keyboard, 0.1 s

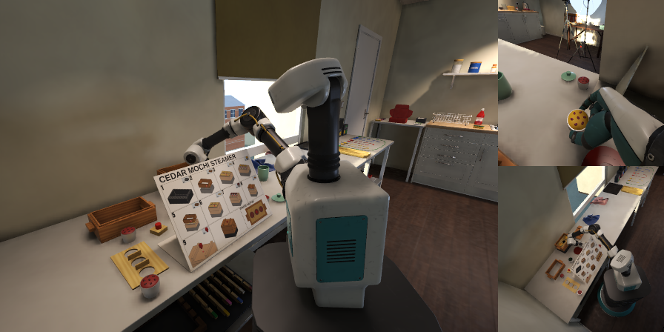R -87 448 978, 28 85 44, 85 -1 -52, 26, tips 15 18 124, 15 74 125, 6 44 63, -10 42 56, -21 41 52. Base. Camera 1399, 0 34 94, 100 -1 0

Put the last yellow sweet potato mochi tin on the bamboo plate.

> a1 r2 s3 e4 x15 thumb -1 0 0 ring 0 2 0 little -1 1 -1
